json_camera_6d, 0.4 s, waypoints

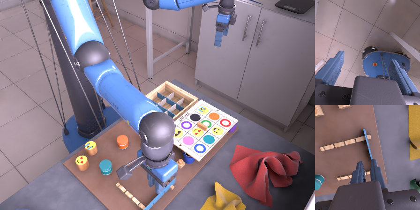R -2 211 732, -1 72 70, 69 51 -51, 16. L 286 -302 1239, 0 72 69, -43 62 -65, 94. Base. Camera 1490, 0 -72 -69
{"right": {"position": [-0.002, 0.211, 0.732], "rotation": [0.723, -0.480, 0.498, 0.691, 0.508, -0.515], "gripper": 0.016}, "left": {"position": [0.286, -0.302, 1.239], "rotation": [0.901, 0.299, -0.314, -0.434, 0.621, -0.653], "gripper": 0.094}, "base": [0.000, 0.000, 0.000]}

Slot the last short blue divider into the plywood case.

{"right": {"position": [-0.002, 0.231, 0.732], "rotation": [0.673, -0.510, 0.535, 0.739, 0.467, -0.485], "gripper": 0.016}, "left": {"position": [0.287, -0.302, 1.239], "rotation": [0.901, 0.299, -0.314, -0.434, 0.621, -0.653], "gripper": 0.094}, "base": [0.000, 0.000, 0.001]}
